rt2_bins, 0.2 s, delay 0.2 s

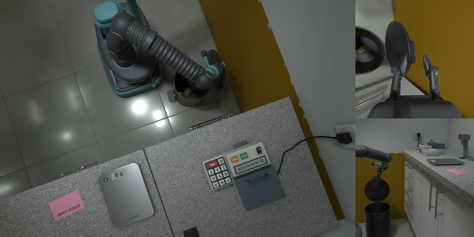R 395 476 656, -33 59 -74, 3 78 62, 40. Camera 634 150 1733, -5 3 -100, 34 94 1

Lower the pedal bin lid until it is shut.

0 123 133 113 128 128 128 148
